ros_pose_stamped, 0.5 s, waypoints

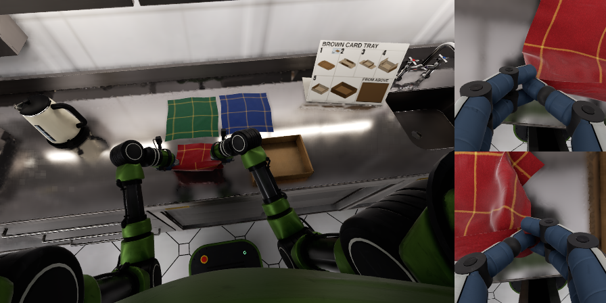R 477 -48 122, 24 -2 -97, -7 -100 0, 0, tips 0 -4 144, 12 0 146, -12 4 147. L 478 169 122, 25 0 -97, 0 -100 0, 0, tips 0 1 143, 12 -3 147, -12 0 145. Base. Camera 98 -9 873, 48 -7 -88, -15 -99 0
right_pose: {position: {x: 0.4774, y: -0.0480, z: 0.1217}, orientation: {x: 0.992, y: -0.035, z: 0.123, w: 0.004}}
right_gripper: {position: 0.0000}
right_thumb: {thumb_x: 0.0000, thumb_y: -0.0037, thumb_z: 0.1443}
right_index: {index_x: 0.0115, index_y: -0.0002, index_z: 0.1457}
right_middle: {middle_x: -0.0115, middle_y: 0.0037, middle_z: 0.1472}
left_pose: {position: {x: 0.4782, y: 0.1694, z: 0.1220}, orientation: {x: -0.992, y: 0.002, z: -0.125, w: 0.002}}
left_gripper: {position: 0.0000}
left_thumb: {thumb_x: 0.0000, thumb_y: 0.0012, thumb_z: 0.1433}
left_index: {index_x: 0.0115, index_y: -0.0027, index_z: 0.1471}
left_middle: {middle_x: -0.0115, middle_y: -0.0003, middle_z: 0.1447}
base: {forward: 0.0000, left: 0.0000, turn_left: 0.000}

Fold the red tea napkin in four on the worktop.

right_pose: {position: {x: 0.4325, y: -0.0468, z: 0.0987}, orientation: {x: 0.995, y: -0.033, z: 0.094, w: 0.001}}
right_gripper: {position: 0.0005}
right_thumb: {thumb_x: 0.0000, thumb_y: 0.0246, thumb_z: 0.1253}
right_index: {index_x: 0.0115, index_y: -0.0209, index_z: 0.1327}
right_middle: {middle_x: -0.0115, middle_y: -0.0219, middle_z: 0.1318}
left_pose: {position: {x: 0.4340, y: 0.1715, z: 0.0987}, orientation: {x: -0.995, y: -0.001, z: -0.096, w: 0.002}}
left_thumb: {thumb_x: 0.0000, thumb_y: -0.0237, thumb_z: 0.1269}
left_index: {index_x: 0.0115, index_y: 0.0221, index_z: 0.1321}
left_middle: {middle_x: -0.0115, middle_y: 0.0182, middle_z: 0.1336}
base: {forward: 0.0001, left: 0.0001, turn_left: 0.000}
